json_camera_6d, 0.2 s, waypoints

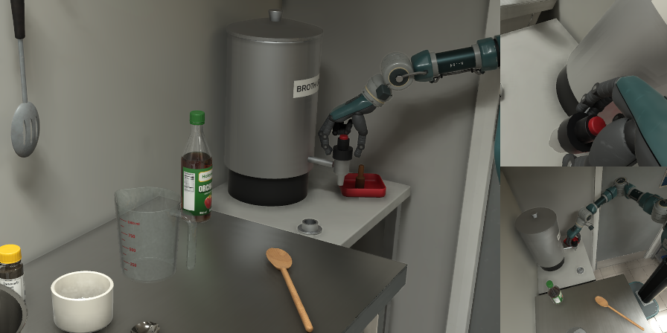R 216 -39 1941, -4 94 34, -97 -12 21, 51, tips 15 13 124, 24 80 125, 6 80 125, -10 41 64, -21 39 59. Base. Camera 776, 3 -94 -35
{"arm": {"position": [0.216, -0.039, 1.941], "rotation": [-0.242, 0.323, -0.915, -0.969, -0.120, 0.214], "gripper": 0.051, "thumb": [0.015, 0.013, 0.124], "index": [0.024, 0.080, 0.125], "middle": [0.006, 0.080, 0.125], "ring": [-0.010, 0.041, 0.064], "little": [-0.021, 0.039, 0.059]}, "base": [0.000, 0.000, 0.000]}

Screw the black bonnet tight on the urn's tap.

{"arm": {"position": [0.217, -0.038, 1.941], "rotation": [-0.244, 0.322, -0.915, -0.969, -0.120, 0.216], "gripper": 0.051, "thumb": [0.015, 0.013, 0.124], "index": [0.024, 0.079, 0.125], "middle": [0.006, 0.080, 0.125], "ring": [-0.010, 0.041, 0.067], "little": [-0.021, 0.039, 0.059]}, "base": [0.000, 0.000, 0.000]}
